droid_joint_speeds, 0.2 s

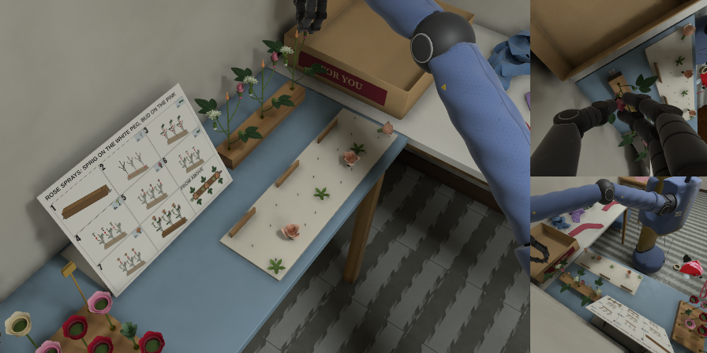R joints -6 116 -71 29 -33 97 -24, 185 -1219 233, 23 20 -95, -3 98 19, 3, tips 0 -14 177, 15 15 179, -15 8 177. Torso joints 473. Base. Camera 730 -60 1183, -22 -58 -78, -94 35 0

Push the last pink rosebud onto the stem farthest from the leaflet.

[0.02, 0.00, 0.00, 0.03, -0.01, -0.03, -0.01, 1.00, 0.000, 0.000, 0.000, 0.000, 0.000, 0.000, 0.000, 0.000, 0.000, 0.000, 0.000, 0.000, 0.00]
